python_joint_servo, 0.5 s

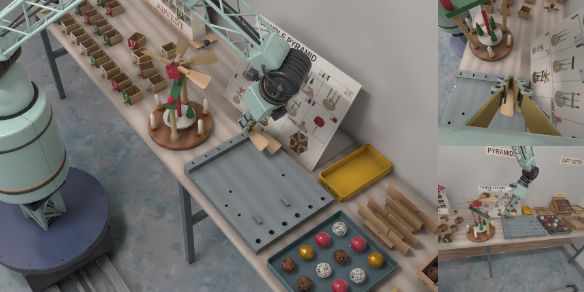R joints 74 45 85 16 71 29, 329 -707 93, 16 41 -90, 94 -35 1, 10. Torso joints 19. Base. Camera -647 -1267 1281, 54 37 -75, 56 -83 -1
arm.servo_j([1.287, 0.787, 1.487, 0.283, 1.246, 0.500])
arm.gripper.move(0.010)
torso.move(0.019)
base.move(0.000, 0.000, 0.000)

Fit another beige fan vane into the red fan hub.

arm.servo_j([1.327, 0.602, 1.550, 0.370, 1.301, 0.709])
arm.gripper.move(0.000)
